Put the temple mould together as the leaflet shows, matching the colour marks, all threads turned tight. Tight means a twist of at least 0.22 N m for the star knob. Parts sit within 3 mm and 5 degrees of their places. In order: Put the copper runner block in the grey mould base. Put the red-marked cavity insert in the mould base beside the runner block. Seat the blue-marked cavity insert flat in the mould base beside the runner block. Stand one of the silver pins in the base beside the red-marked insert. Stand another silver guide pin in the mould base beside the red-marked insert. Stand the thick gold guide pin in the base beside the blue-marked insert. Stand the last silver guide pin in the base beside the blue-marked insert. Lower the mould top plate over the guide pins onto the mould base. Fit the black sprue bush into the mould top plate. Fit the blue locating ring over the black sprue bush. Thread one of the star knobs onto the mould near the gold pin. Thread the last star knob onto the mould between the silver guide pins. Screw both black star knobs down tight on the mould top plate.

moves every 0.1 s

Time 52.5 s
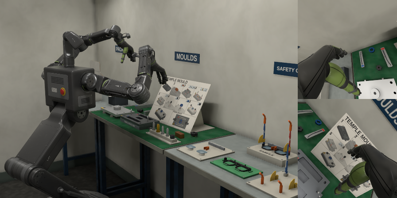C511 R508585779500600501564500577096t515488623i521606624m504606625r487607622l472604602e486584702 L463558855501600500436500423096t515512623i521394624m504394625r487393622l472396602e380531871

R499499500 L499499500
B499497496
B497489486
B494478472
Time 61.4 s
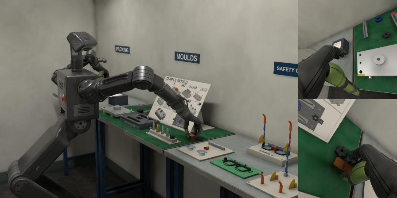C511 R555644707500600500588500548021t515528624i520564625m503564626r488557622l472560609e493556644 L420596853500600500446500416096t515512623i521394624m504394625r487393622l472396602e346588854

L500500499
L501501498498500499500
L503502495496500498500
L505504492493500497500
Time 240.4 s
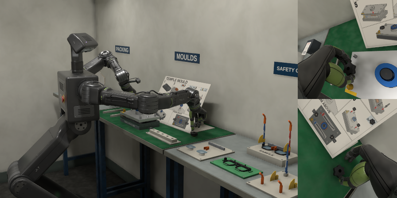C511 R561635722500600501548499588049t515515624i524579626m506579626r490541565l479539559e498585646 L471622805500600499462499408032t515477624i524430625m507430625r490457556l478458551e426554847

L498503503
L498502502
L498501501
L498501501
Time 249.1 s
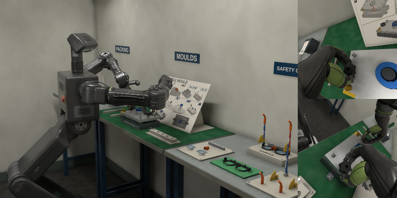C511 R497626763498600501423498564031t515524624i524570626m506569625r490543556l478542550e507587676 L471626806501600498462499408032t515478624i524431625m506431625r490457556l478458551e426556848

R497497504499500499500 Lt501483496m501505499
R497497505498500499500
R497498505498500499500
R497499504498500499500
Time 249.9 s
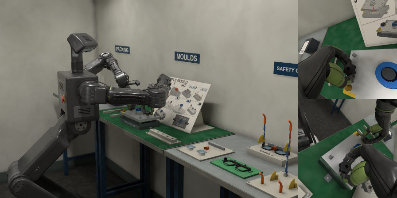C511 R496626765500600498423501564031t515524624i524570626m506569625r490543556l478542550e508586680 L470626806501600498462499408032t515478624i524431625m507430625r490457556l478458551e426556848

R498500501
R498502501
R499503500
R499504500
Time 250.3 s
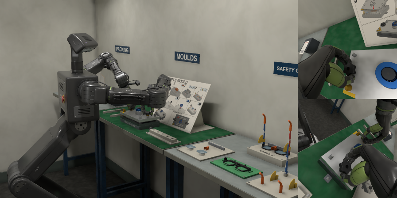C511 R496627766500600498423501564031t515524624i524570626m506569625r490543556l478542550e508586680 L470626806501600499462499408032t515478624i524431625m507430625r490457556l478458551e426556848

R499505500
R499498500
hold
hold
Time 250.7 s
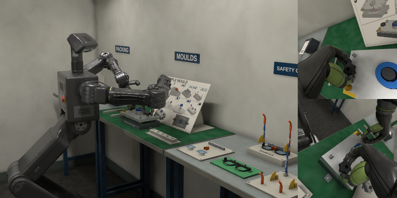C511 R496627766500600498423501564031t515523624i524570626m506569625r490543556l478542550e508586680 L470626806501600498462499408032t515478624i524431625m507430625r490457556l478458551e426556848

hold
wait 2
R499497501
R499495501
R499495501
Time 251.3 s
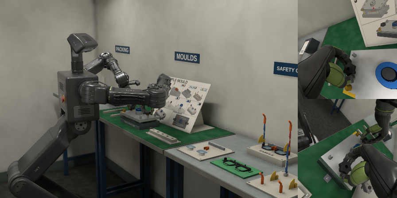C511 R496626766500600498423501564031t515523624i524570626m506569625r490543556l478542550e508586680 L470626806501600498462499408032t515478624i524431625m507430625r490457556l478458551e426556848

R499495500
R499495499
R499495499
hold
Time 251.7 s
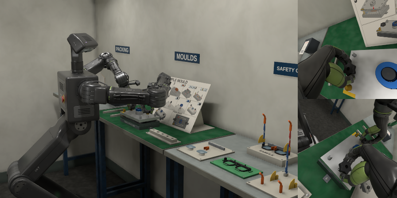C511 R496624766500600498423501564031t515523624i524570626m506569625r490543556l478542550e508585680 L470626806501600498462499408032t515478624i524431625m507430625r490457556l478458551e426556848

Lt502483496m499506498
R499499500
hold
Rt500517496
R499500498501500500500 L499499500
R499501497503500500500
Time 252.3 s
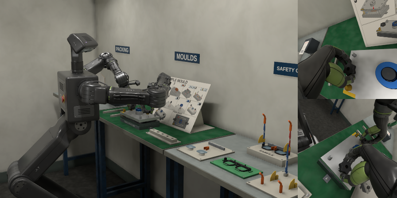C511 R496624766500600499423500564031t514524624i524570626m506569625r490543556l478542550e508586680 L470626806501600498462499408032t515478624i524431625m506431625r490457556l478458551e426556848

R499502496503500500500
R499502496503500500500
R499502499
R499503501
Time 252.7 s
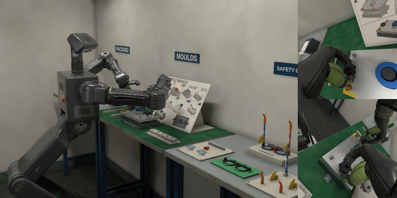C511 R496626765500600503423498564031t514524624i524570626m506569625r490543556l478542550e507587677 L470626806501600499462499408032t515478624i524431625m506431625r490457556l478458551e426556848

R499502502
R499501501
R499501501
R499502501
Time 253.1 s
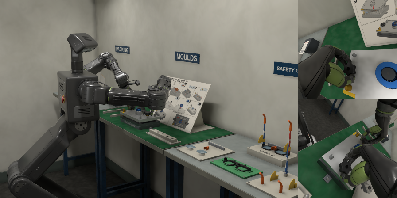C511 R496627765500600502423498564031t514523624i524570626m506569625r490543556l478542550e507588678 L470626806501600498462499408032t515478624i524431625m506431625r490457556l478458551e426556848

R499503501
R499504501
R499504501
R499504500
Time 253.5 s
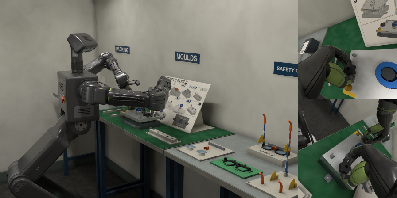C511 R496628765500600502423498564031t514523624i524570626m506568625r490543556l478542550e507589678 L470626806501600499462499408032t515478624i524431625m506431625r490457556l478458551e426556848

R499499500
hold
R499499501
hold
Rt502518495i498491497m500495498
hold
R499499501500502500500 L499499500500502500500
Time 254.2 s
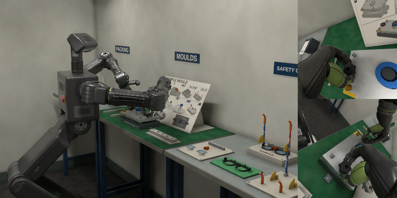C511 R496628765500600502423498564031t514523624i524570625m506569625r490543556l478542550e507589678 L470626806501600499462499408032t515478624i524431625m506431625r490457556l478458551e426556848

R499499501500513500500 L499499500500512500500
R499499501500525500500 L499499500500524500500
R499499501500535500500 L499499500499535499500
R499499502501542501500 L499500500499541499500t501483496i498509498m501506499e458508523
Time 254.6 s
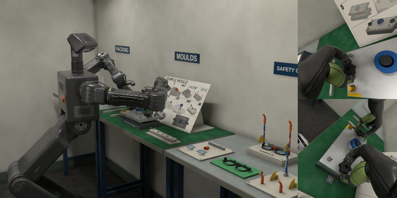C511 R496628765500600502448499585031t515523624i523570625m506568625r490543556l478542550e506588671 L471626806501600498433499425032t516477624i524431625m506431625r490457556l478458551e418558853

R499499502501544501500 L499499500499543499500
R499499502501543501500 L499499499500542499500
R499499502501542501500 L499500499500541499500e458512514
R500499502501541500500 L499500499499540499500e462506509
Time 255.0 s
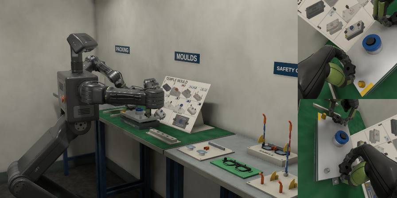C511 R496628765499600502509498600031t513522624i523568624m506567624r490543556l478542550e505583664 L470626806501600499402500479032t515477624i523430626m507430626r490457556l478458551e399563861

R500499502501541500500t504519496i499494499m501497500e503502513 L499500499499540499500
R500499502501540500500 L499500499500539499500
R500499503501538500500 L499500499500538499500
R500499503501537500500e506497530 L499499499499537499500
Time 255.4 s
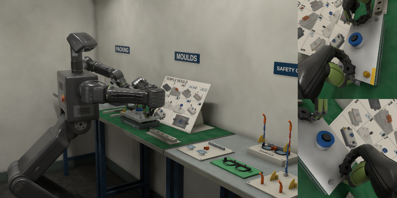C511 R496628765499600502557499582031t512521624i523568625m507568625r490543556l478542550e507584672 L470626806501600499405501530032t515477624i523431625m507430626r490457556l478458551e389565863

R500498503501536500500 L500499500499536499500e503512501
R500498502501537500500t507520496 L500499499500537499500e511521502
R500498503501538500500 L500499499500538499500e517527502
R500498503501542501500t509520496m499496499 L500499499500542499500
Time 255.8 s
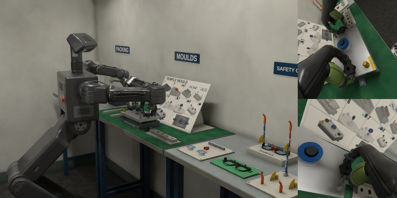C511 R496628765499600502594500534032t511521624i523568625m507568625r490543556l478542550e508583687 L470626806501600499440502580032t515478624i523431625m507431626r490457556l478458551e392573864

R500498503501548501500 L500499499500548499500
R499498504500552500500 L500499499500553499500
R499498504500553500500e483420546 L500499499500554499500
R500498503500548500500t510519496m500493498e478421538 L499498499500548499500
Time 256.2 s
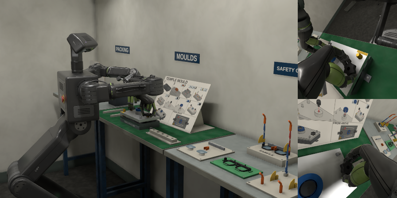C511 R495629765499600502592502461031t511524624i523570625m505571626r490543556l478542550e504569706 L471626806501600498512502599032t517478624i523431626m507431626r490457556l478458551e409577861

R501497503501540500500t511518496i500491498m500491497e480456527 L499498499500539499500
R501497503501526501500t505509499i500495499m500495499e487478517 L500499499501526500500t499491498i500504499m500503499
R501497503501512500500t499499500i500499500m500499500 L500498499501512501500t501500500i500501500m500501500
Rt499497500i499501500m500502500 Lt500502500i500498500m500498500
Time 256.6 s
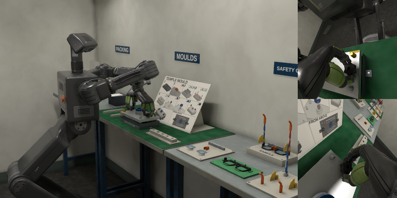C511 R496629765499600502569502427033t511524624i523571625m505572626r490543556l478542550e498557714 L471626806501600498549502587033t517478624i523430626m507431626r490457556l478458551e418577857

Rt500495500i499503500m500503500 Lt500504500i499496500m500496500
Rt501492500i500506500m501505499r500499502l500499501 Lt499506500i500493500m500491499r500501502l500501501
Rt502494500i501507500m501504499r500497503l501498505 Lt498505500r501504503l501503503
Rt503497500i501503500r500498506l500498504 Lt498502500m500496499r500501505l500501504
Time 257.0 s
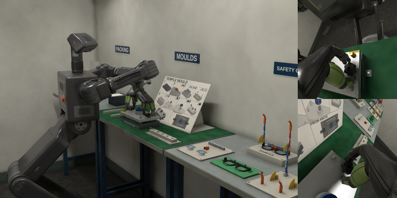C511 R496628766500600502568502427045t512517624i523577626m506578626r490542557l478541552e498557714 L471626806501600498550502587046t517484624i523423626m507423625r490458557l478459552e419577857

Ri501500500r500499504l501498506 Lr500501504l500501503
R500499498501493500500t502500500m500499500e497491498 L499499499501493500500r500500507l501501506
R500499498501482500500r500501504l501499504e496483493 L499500499501482500500r500501505
R499499498500469499500 L499499499500469500500r500500504
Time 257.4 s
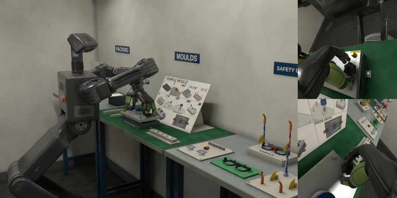C511 R496628766499600503577502436046t514516624i524577626m506578626r490541562l479539558e497553713 L470626806501600499538501592047t516484624i523422626m507422625r490460564l479461558e416577858

R499499499500456498500r500500502 L499499499500456500500
R500499499500450499500r500500502 L499499498500449501500r500500501e457497513
R501499499500448499500 L499499498500447501500
R501499499501451499500r500499501 L500499498500450500500e463491506
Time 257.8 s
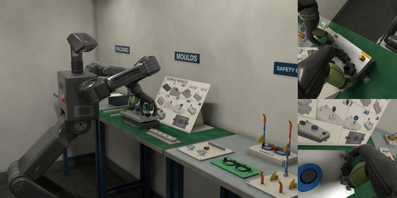C511 R496628766499600502600501504046t515516624i524577626m506577626r490541565l479539559e500550699 L470626807501600499467501594046t516484624i523422626m507422625r490460566l479461559e398576863

R500500498501456499500 L500499498499456500500
R500500498500460499500 L499498498499460501500e480490501
R500500499500462499500 L499499499500462501500
R500499499501463499500e499505466 L500499499500463501500
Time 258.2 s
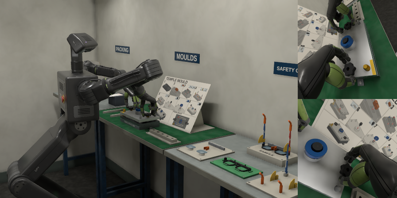C511 R496628766500600502578499562046t515516624i524577626m505576625r490540566l479539559e502553681 L470626806501600499418501557046t516484624i523422626m507422625r490460566l479461559e389572864

R499500499500464499500m501501500 L500500499500463501500
R500500500500466499500 L500499500500465501500e507491499
R500500499500468500500 L500499500500467500500
R500500499500469500500 L500498500501468500500
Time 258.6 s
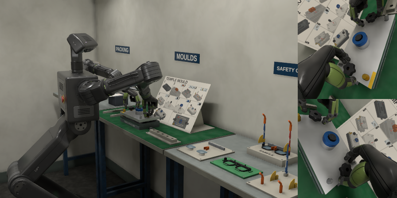C511 R496629766500600502536498593047t515515624i524577626m506577625r490540566l479539559e501554670 L470626806501600498400501508046t516484624i523422626m507422625r490460566l479461559e392569863

R500499499500469500500t500502500 L500498499500469500500
R500499499500470499500e504515494 L500499499500470500500
R500499500500471499500e509533493 L500500500500471501500
R500499499500471500500e510542496 L500499500500471501500e532489489
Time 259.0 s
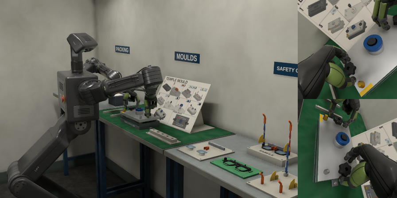C511 R496628766500600502492498600047t516515624i524577626m506577625r490540566l479539559e503561667 L470626806501600498407500463046t516484624i523422626m507422625r490460566l479461559e403566861

R500499499500466500500e510549503 L500499499500467501500
R499499499500460499500t499502500e509548513 L499499499500461501500
R499500498501459499500t499500500i500495500m500495500 L499499500501460501500t499491500i500506499m499509500
R499499499501464499500 L499499500501465501500t499490500m499510500e534494480
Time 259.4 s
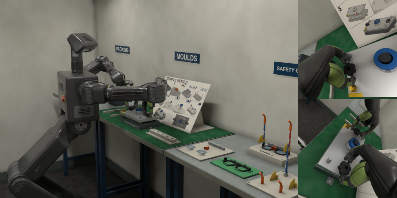C511 R496629766499600502441498581044t515517624i524576626m506576625r490540566l479539559e507579672 L470626806501600498440499420044t515482624i523423626m507424625r490460566l479461559e420562853

R498498500501473499500t500499500i500494500m500495500 L499499499500474500500t500496500i500506500m500505500e522489484
R498499500500486499500i500494500m500495500 L499498500500487500500t501502500i500504500m500504500
R499499500500501499500i500495500m500495500 L499499500500501500500i500504500m500499500e499494498
R500499500499516500500t500506499i500498499m500498499 L499500500500515500500t501496500i500501500m500501500e488495506
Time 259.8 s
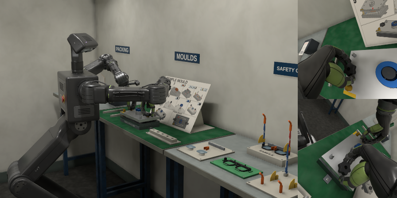C511 R496628766500600503425498566038t515516624i524569626m506569625r490540566l479539559e507581677 L470626806501600499459499409035t515481624i523430625m506430625r490460566l479461559e426559849

R500499499499528500500t501512499i499496499m500497499r500501498l500501498 L499499499500527500500t501490499i500502500m500503499r500500498l500499499
R499499500500536500500t501518497i499493498m500495498r500500497l501500497 L499499498500535500500t501486497i500504499m500506498r500500497l500500497
R499500500501539501500t502514498e494478478 L499499499500539499500i500506498l501500497
R499499501501539501500t503515497r500500497l501501497 L499499499499539499500t500487497i499508498m500508498r500500497l501500497
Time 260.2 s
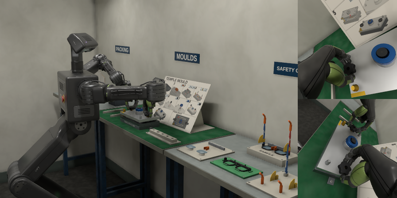C511 R496628765500600503465498594032t513520624i524568625m506566624r490540563l479539557e506575667 L470626806501600499421500439032t516477624i524430625m506430625r490460563l479461557e413560856

R499499501500537501500t504516497i499493498r500500497l500500498 L499499499499537499500r500500497l501499497
R498500501500535501500l500500498 L499499499500535499500
R498500501500536500500r500500497l500500498e500496504 L499499499500535499500t501486497i499508498m500509497r500500497l500500498
R498499501500538500500t505516497l500501498 L499499499499538499500t501485497l500500498
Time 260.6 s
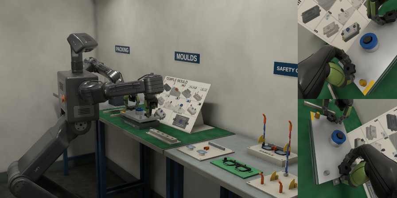C511 R496628765500600502519498598031t512520624i524567625m506566624r490540560l479539554e504568665 L470626806501600499401501489031t515477624i523430625m506431625r490460560l479460554e396566862

R499499502501539500500r500501497l500501498 L499499499499539500500r500499497
R499499503501539500500t507516497 L499499499500538499500t501484496i499508498l500499498
R498498503501538500500l500501499 L499499499500538499500t501483496m500509497
R498498503501537500500r499501499l500501499 L499498499499537499500r499499498l500499499
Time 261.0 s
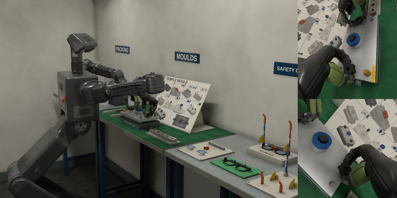C511 R496628765499600502570499572032t512519624i524567625m506566624r490541557l479540552e506568674 L470626806500600499411500545031t515477624i523431625m506431625r490459558l479460552e389570864

R498498503500537500500t508517497i499495499 L499498499499538498500l500499499
R499498503500539501500l500501499 L499498499500539498500e514517501
R499498504500542501500t509517497r500501499 L499498499500542499500r500498499
R498498504500547501500e494491551 L499498499500548499500
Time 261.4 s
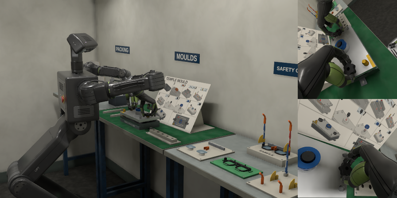C511 R496629765499600503598501520032t512520624i523567625m506567624r490542557l478542551e506567690 L470626806501600499451501587031t515477624i523431625m506431625r490458556l478459551e395575864

R498498503500551501500e486473552 L500498499500552499500
R498498503500552500500m500494498r500501499e482472549 L500498500500553499500
R498498503499549500500e482480541 L499498500500550499500
R499498503500540501500e484483530 L499498499500541499500
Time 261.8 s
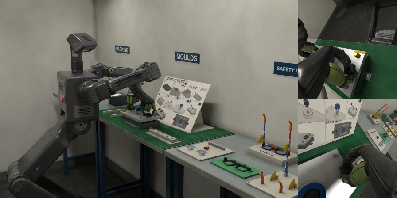C511 R496629765500600503589501455031t513522624i523568625m506569625r490543556l478542551e500557709 L470626806501600499517501599031t516477624i524431625m506431625r490457556l478459551e412577860

R499498503500528501500t505508499i499495499m500495499e489489520 L499497499500529500500t499489498i499505499m500505498
R499498503500514501500t501501500i500499500m500499500 L499498499500514500500t500498500i500501500m500501500e514504494
R499498503t499497500i500501500m500501500 Lt500502500i500498500m500498500
Rt499495500i500503500m500502500 L499498500501501500500t499503500i500496500m500496500
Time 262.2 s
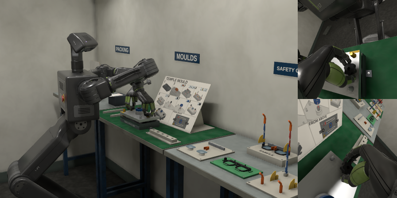C511 R496628765500600502568502427034t513522624i524570625m506572625r490543556l478542551e497554714 L470626806501600497549502587034t517479625i524430625m506430625r490457556l478459551e418578857

R498499501500500500500t500493500i500506500m500504500r500499502l500499501 Lt499506500i500493500m500492500r500501501l500501501
Rt501495500i500507500m501504499r500498504 Lt499505500i500494500m500492500r500501502l501502503
Ri500505500m501504499l501498505 Lt499503500m500495500r500502506l500502505
Rt501500500i500502500r500499506l501499504 Li500499500m500499500r500501504
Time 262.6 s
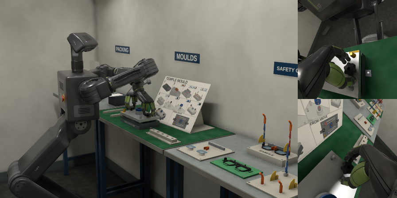C511 R496628766500600503568502427046t514516624i524577625m506577625r490541559l478541552e497554715 L470626807501600498550501587046t516484625i524423625m506422625r490458558l479461553e419578857

R499499499500495500500t501500500m500500501l501499506 L499499499500495500500r500501507l500500502
R500499499500484500500m500499501 L499499498500484500500r500501505l500499503
R500498499500471499500r500500502l500499504 L499499498500471500500r500502503
R500499498501459499500r500500502l500500502 L499499499500458501500r500500502e464497513
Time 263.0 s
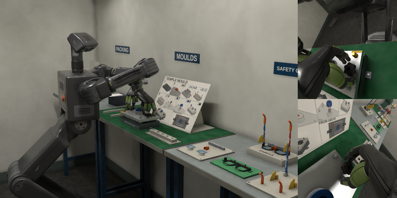C511 R496628766500600502584501445046t515516624i524578625m506578626r490541564l479539558e498553711 L470626806501600498528501596046t516484625i524423625m506423625r490460565l478460557e413578859

R499499498501451499500r500500502l500500501e506491466 L499499499500450501500r500500501l501500501
R500499498500448499500r500500502 L500499498500448501500
R500499499500450498500 L500498498500450501500l500500501
R500500499500455499500e505502458 L500499499500454501500l500501501e470492504
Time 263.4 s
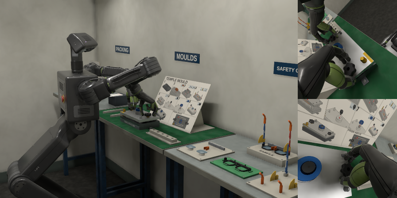C511 R496628766500600502598500518046t515516624i524578625m506577626r490541566l478539559e501551695 L470626806501600499454501589046t516484625i524423625m506423625r490460566l479460558e395576864

R500499499500459499500 L500499499500459500500
R500499499501461499500e502505461 L499499498500461500500
R500500499500463499500 L499499498500462501500
R500500499500463499500 L500499499500462501500
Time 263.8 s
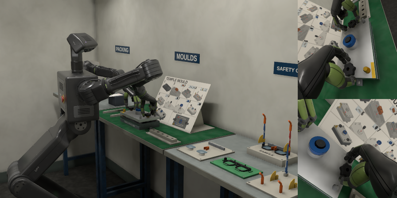C511 R496628766500600502570498571046t515516624i524578625m506577625r490541566l479539559e502553678 L470626806501600499412501547046t516484625i524423625m506423625r490460566l478461559e389572864

R501501499500465500500e497501476 L500499500500464501500e507492498
R501500499500468500500e494492485 L500499500500468500500
R500499499500470500500t500502501 L500499500500470500500
R499499499500471500500 L500499500500470500500
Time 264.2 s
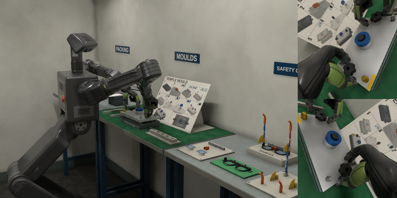C511 R496629766500600502527498596047t515515624i524578625m506577626r490541566l479539559e500551671 L470626806501600498400501499046t516484625i524423625m506423625r490460566l478461559e393570863

R500499500500472500500 L500498499500471500500
R500499500500473499500e508529491 L500499499500473501500e530490492
R499499499501472499500t499502499e511542491 L500499500500473501500
R499499498501469499500t498503499e511548497 L500499500500470501500
